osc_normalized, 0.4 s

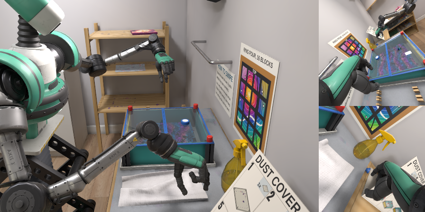R 552 -279 105, 14 -27 -95, 99 10 12, 29, tips 15 17 124, 15 77 126, 6 44 74, -10 40 66, -21 39 60. L 498 341 237, 10 -26 -96, -31 91 -28, 29, tips 15 -17 125, 15 -77 125, 7 -44 74, -10 -40 66, -21 -39 59. Base. Camera 439 -879 613, 3 92 -39, 100 -4 -2

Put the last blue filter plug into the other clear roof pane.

[0.292, -0.033, -0.149, -0.071, 0.017, -0.139, 0.40, 0.000, 0.000, 0.000, 0.000, 0.000, 0.000, 0.000, 0.000, 0.000, 0.000, 0.000, 0.000, 0.000, 0.000, 0.000, -0.046, 0.134, -0.002, -0.025, -0.018, -0.064, 0.39, 0.000, 0.000, 0.000, 0.000, 0.000, 0.000, 0.000, 0.000, 0.000, 0.000, 0.000, 0.000, 0.000, 0.000, 0.000, 0.000, 0.000, 0.000]
